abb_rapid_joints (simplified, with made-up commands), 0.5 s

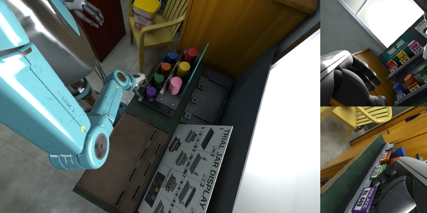R joints -11 29 -48 97 -33 -46 42, 265 -186 916, 15 -31 -94, 90 44 0, 42, tips 15 8 125, 15 85 126, 6 44 73. L joints -26 50 -33 111 2 19 18, 246 141 1079, 42 -52 -75, -48 57 -67, 22, tips 15 -28 125, 21 -65 125, 4 -65 126. Torso joints 609. Base. Camera 85 -481 1578, 27 24 -93, 79 -61 7
T_ROB_R: MoveAbsJ [-11.2,29.1,-48.3,96.6,-32.7,-46.0,42.2], v10, fine, tool0;
T_ROB_R: g_MoveTo 41.7;
T_ROB_R: Set_thumb [15.3,7.7,124.7];
T_ROB_R: Set_index [14.8,85.2,125.6];
T_ROB_R: Set_middle [6.4,43.5,72.9];
T_ROB_L: MoveAbsJ [-26.1,50.0,-33.1,110.9,2.0,19.3,18.2], v10, fine, tool0;
T_ROB_L: g_MoveTo 21.7;
T_ROB_L: Set_thumb [14.8,-28.2,124.7];
T_ROB_L: Set_index [20.9,-65.0,125.5];
T_ROB_L: Set_middle [4.0,-64.9,125.7];
Set_torso [609.1];
Set_base [0.0,0.0,0.0];

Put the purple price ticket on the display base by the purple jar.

T_ROB_R: MoveAbsJ [-16.0,34.4,-46.0,109.9,-31.8,-51.8,44.1], v150, fine, tool0;
T_ROB_R: g_MoveTo 46.3;
T_ROB_R: Set_thumb [15.3,4.6,124.7];
T_ROB_R: Set_index [14.8,89.3,125.6];
T_ROB_R: Set_middle [6.4,43.5,73.7];
T_ROB_L: MoveAbsJ [-26.1,50.0,-33.1,111.1,2.0,19.2,18.1], v10, fine, tool0;
T_ROB_L: Set_thumb [14.9,-28.6,124.7];
T_ROB_L: Set_index [20.8,-64.2,125.5];
